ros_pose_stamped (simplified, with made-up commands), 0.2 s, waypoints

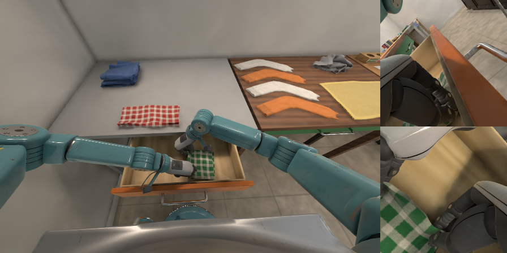R 419 -6 730, 0 -24 -97, 1 97 -24, 0, tips 16 37 125, 22 52 126, 4 48 125. L 310 -6 730, 0 -24 -97, 0 97 -24, 0, tips 12 -39 124, 22 -48 125, 3 -50 125. Base. Head -3 54. Camera 164 -4 1294, 58 -3 -81, -5 -100 0
right_pose: {position: {x: 0.4190, y: -0.0064, z: 0.7301}, orientation: {x: -0.003, y: -0.993, z: 0.121, w: 0.002}}
right_gripper: {position: 0.0000}
right_thumb: {thumb_x: 0.0160, thumb_y: 0.0374, thumb_z: 0.1247}
right_index: {index_x: 0.0217, index_y: 0.0517, index_z: 0.1255}
right_middle: {middle_x: 0.0036, middle_y: 0.0481, middle_z: 0.1253}
left_pose: {position: {x: 0.3104, y: -0.0064, z: 0.7300}, orientation: {x: -0.002, y: -0.992, z: 0.123, w: 0.001}}
left_gripper: {position: 0.0000}
left_thumb: {thumb_x: 0.0116, thumb_y: -0.0388, thumb_z: 0.1243}
left_index: {index_x: 0.0216, index_y: -0.0483, index_z: 0.1250}
left_middle: {middle_x: 0.0032, middle_y: -0.0505, middle_z: 0.1250}
base: {forward: 0.0000, left: 0.0000, turn_left: 0.000}
head: {pan: -0.051, tilt: 0.949}

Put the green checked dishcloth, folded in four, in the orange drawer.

right_pose: {position: {x: 0.4191, y: -0.0065, z: 0.7301}, orientation: {x: -0.003, y: -0.993, z: 0.121, w: 0.002}}
right_gripper: {position: 0.0063}
right_thumb: {thumb_x: 0.0150, thumb_y: 0.0274, thumb_z: 0.1247}
right_index: {index_x: 0.0217, index_y: 0.0697, index_z: 0.1265}
right_middle: {middle_x: 0.0036, middle_y: 0.0711, middle_z: 0.1273}
left_pose: {position: {x: 0.3103, y: -0.0065, z: 0.7300}, orientation: {x: -0.002, y: -0.992, z: 0.123, w: 0.001}}
left_gripper: {position: 0.0058}
left_thumb: {thumb_x: 0.0155, thumb_y: -0.0268, thumb_z: 0.1243}
left_index: {index_x: 0.0216, index_y: -0.0683, index_z: 0.1270}
left_middle: {middle_x: 0.0042, middle_y: -0.0675, middle_z: 0.1260}
base: {forward: 0.0002, left: 0.0003, turn_left: 0.000}
head: {pan: -0.055, tilt: 0.942}
